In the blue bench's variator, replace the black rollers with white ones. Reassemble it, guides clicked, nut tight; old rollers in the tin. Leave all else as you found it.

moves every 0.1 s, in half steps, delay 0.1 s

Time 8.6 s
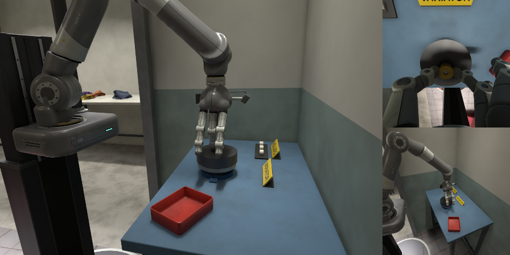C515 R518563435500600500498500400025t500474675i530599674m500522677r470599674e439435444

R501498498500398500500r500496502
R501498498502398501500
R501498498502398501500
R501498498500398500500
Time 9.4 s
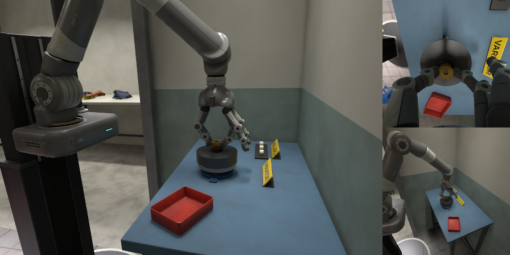C515 R519563435500600500600500499025t500474675i530595676m500522677r470596676e439435434

R500498500500396500500
R500498500500398500500
R500498500500398500500
R500498500499398502500
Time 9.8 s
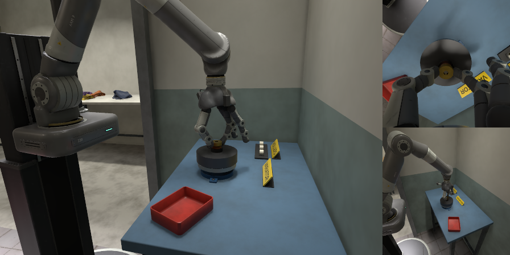C515 R518562435501600500570500571025t500474675i530595676m500522677r470596676e438435429

R499498502499398502500
R499498502500398500500
R500498500500396500500
R500498500500396500500
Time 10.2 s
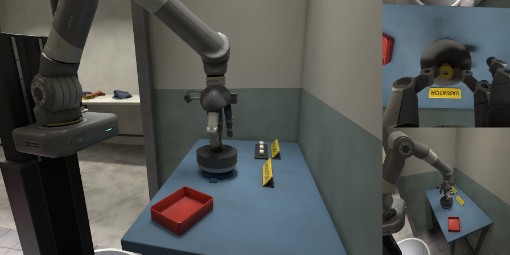C515 R518562435500600500499500600025t500474675i530595676m500522677r470596676e438436424

R497498501500398500500
R498498499500398500500
R498498499499398502500
R498498499499398502500
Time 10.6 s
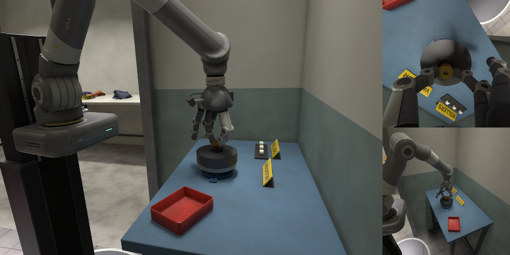C515 R518562435500600500435500576025t500474675i530595676m500522677r470596676e438438418

R498498499500418500500
R498498499501458498500
hold
hold
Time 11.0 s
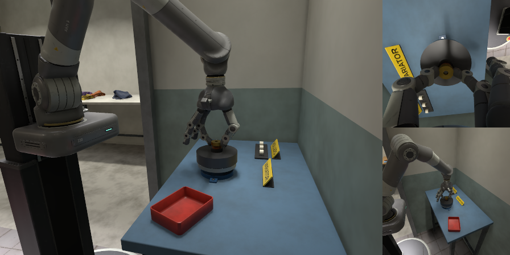C515 R518562435500600500411500546025t500474675i530595676m500522677r470596676e438439415

R497498501500504500500t500525490m500464482r500499500
R497498501500506500500t500510497m500485495
R498498499500508500500t500499500m500501500r500501500
R500498500498516499500t500498500m500502500r500501500
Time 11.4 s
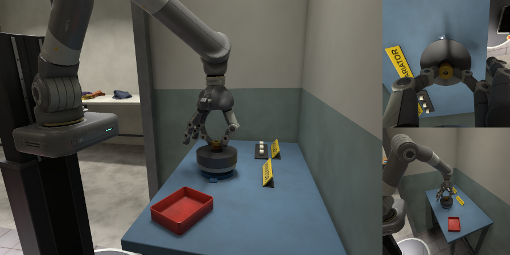C515 R518562435500600500414500551028t500472676i530595676m500524677r470596676e438439415

R500500500498550499500t500498500m500503500
R499500502500586500500
R499500502500602500500
R500500500500604500500t500500499
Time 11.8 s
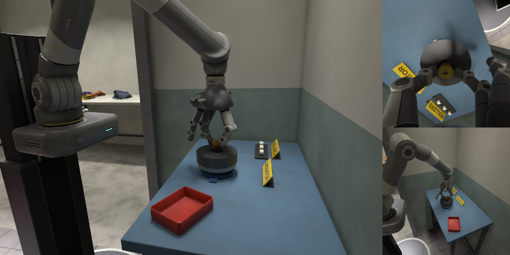C515 R518562435500600500453500588032t500470676i530595676m500526677r470596676e438437420

R500498500500604500500
R502498501500604500500
R502500501500604500500
R500500500500604500500
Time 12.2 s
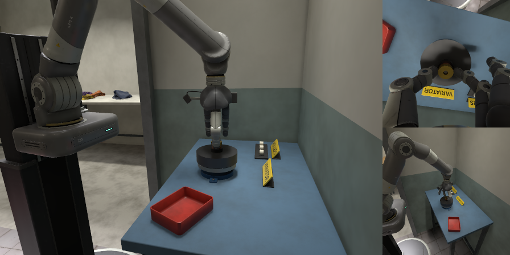C515 R518562435500600500531500595033t500470675i530595676m500526677r470596676e438436426

R501500498500604500500i500504498m500501500r500503498
R501500498500604500500i500513493m500502500r500513493
R500500500500604500500t500499501i500515492r500515491
R500498500500604500500i500512493r500512493
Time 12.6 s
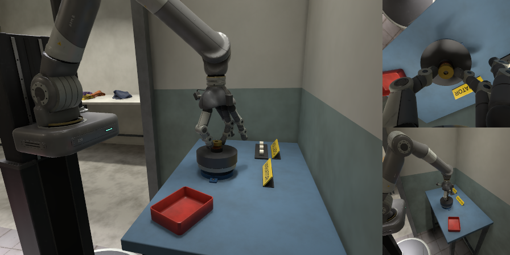C515 R519562435500600500590500543034t500470675i530605671m500527677r470606671e439435431

R501498498500604500500i500511493m500501501r500511493
R501500498500604500500i500511492m500501501r500511492
R500500500500604500500i500511492r500510492
R500500500500604500500i500508493m500501500r500508494
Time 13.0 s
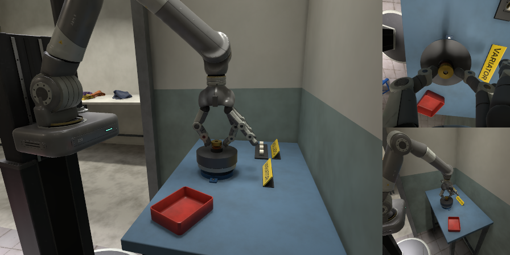C515 R519562435500600500589500455037t500469676i530620661m500529678r470620661e439435436

R498500499500604500500i500505495r500506495
R499500497500604500500i500503497e499500515
R498500499498604499500
R498500499498604499500
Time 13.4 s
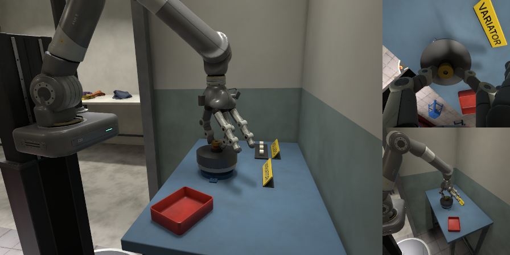C515 R518562434500600500530500405037t500469676i530624657m500529678r470625657e439435440

R499500502500604500500
R500500500500604500500
R498500499500604500500
R497500501500604500500
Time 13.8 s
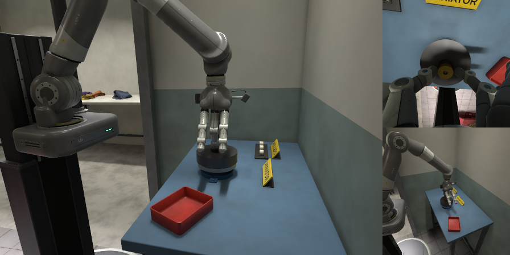C515 R518562434500600500451500413037t500469676i530624657m500529678r470625657e439435445

R498500499500604500500
R500500500500604500500
R499500502500604500500
R499500502498604499500
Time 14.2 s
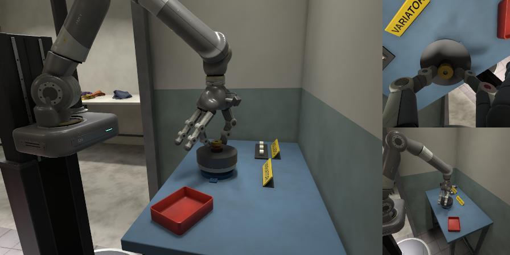C515 R518562435500600500406500466037t500469676i530624657m500529678r470625657e439435451

R500500500498582499500
R500500500500540500500
hold
R500500500500500500500
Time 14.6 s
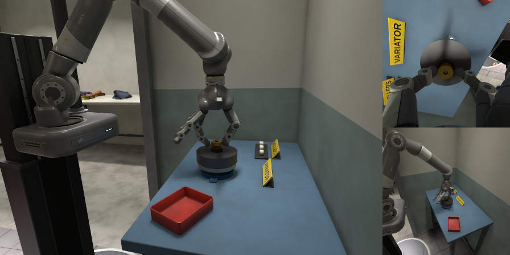C515 R518562435500600500400500503037t500469676i530624657m500529678r470625657e440436454

hold
hold
R498500499500496500500t500505500m500495500
R498500499500494500500
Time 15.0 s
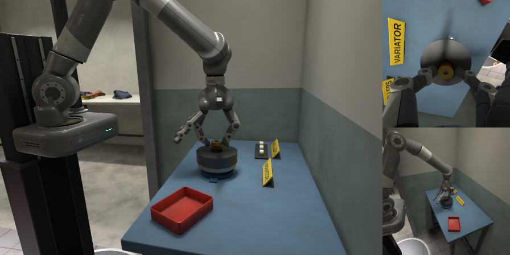C515 R518562435500600500400500501034t500470676i530624657m500527678r470625657e439436454

R500498500500494500500t500500501
R500500500500486500500t500499500m500495500
R498500499500450500500t500505499m500495499
R501500498500414500500t500513496i500495504m500485495r500496504
